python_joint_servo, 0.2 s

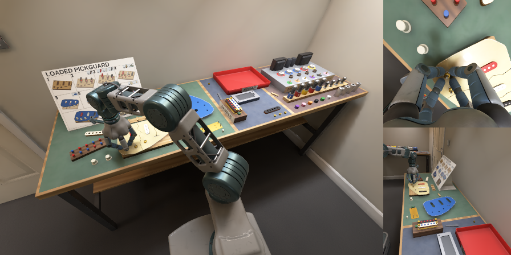R joints 3 -51 37 74 0 69 119, 537 337 44, 0 0 -100, 34 -94 0, 21, tips 0 -20 158, 20 0 157, 0 20 157, -20 0 157. Torso joints 475. Base. Head -13 47. Camera 18 145 647, 67 -16 -73, -23 -97 0
arm.servo_j([0.058, -0.894, 0.643, 1.293, -0.004, 1.209, 2.069])
arm.gripper.move(0.021)
arm.move_thumb(0.000, -0.020, 0.158)
arm.move_index(0.020, 0.000, 0.157)
arm.move_middle(0.000, 0.020, 0.157)
arm.move_ring(-0.020, 0.000, 0.157)
torso.move(0.475)
base.move(0.000, 0.000, 0.000)
head.move(-0.230, 0.813)

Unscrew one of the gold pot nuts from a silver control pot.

arm.servo_j([0.014, -0.838, 0.621, 1.334, -0.008, 1.189, 2.575])
arm.move_thumb(0.000, -0.020, 0.157)
arm.move_index(0.021, 0.000, 0.158)
arm.move_ring(-0.020, 0.000, 0.158)
